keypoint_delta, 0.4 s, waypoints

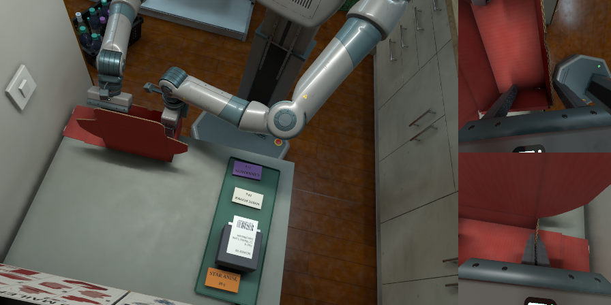R -251 1040 534, -8 85 -51, -99 1 16, 2. L -35 1044 572, 1 100 -9, 20 9 98, 96. Base. Camera 1909, 14 89 43, 99 -15 0

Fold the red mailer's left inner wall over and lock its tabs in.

R494517499496502506505502504 L501503494502499499512503506 B500499500
